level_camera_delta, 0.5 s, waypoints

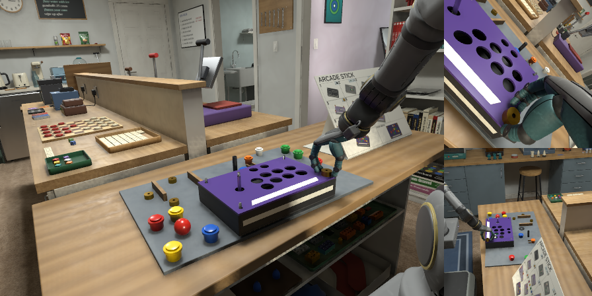R 231 278 624, 1 100 0, -56 1 83, 30, tips 12 18 104, 20 61 105, 5 61 105. Base. Camera 358, -2 31 95, 100 6 0

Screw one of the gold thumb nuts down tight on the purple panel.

R500500501500368501500t500500500i500500500m500500500 B500500500
